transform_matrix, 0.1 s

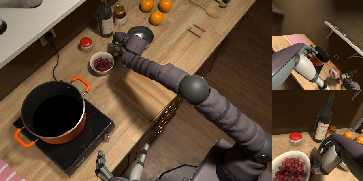R 838 -248 64, 31 22 -92, 71 -70 7, 7, tips 16 25 121, 16 60 123, 7 35 80, -9 32 70, -22 32 63. L 405 174 406, 64 -67 -38, -66 -73 16, 114, tips 15 24 137, 21 -109 141, 4 -109 141, -13 -110 136, -28 -111 118. Camera 272 324 1190, 26 -37 -89, -78 -63 3
right matrix: 0.631 0.712 0.309 0.838 0.679 -0.699 0.223 -0.248 0.375 0.069 -0.925 0.064; gripper: 0.007; thumb: 0.016 0.025 0.121; index: 0.016 0.060 0.123; middle: 0.007 0.035 0.080; ring: -0.009 0.032 0.070; little: -0.022 0.032 0.063
left matrix: 0.389 -0.664 0.639 0.405 -0.152 -0.730 -0.666 0.174 0.909 0.162 -0.385 0.406; gripper: 0.114; thumb: 0.015 0.024 0.137; index: 0.021 -0.109 0.141; middle: 0.004 -0.109 0.141; ring: -0.013 -0.110 0.136; little: -0.028 -0.111 0.118

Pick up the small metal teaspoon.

right matrix: 0.627 0.711 0.318 0.838 0.677 -0.699 0.230 -0.248 0.386 0.071 -0.920 0.056
left matrix: 0.388 -0.664 0.639 0.405 -0.152 -0.730 -0.666 0.174 0.909 0.161 -0.385 0.406
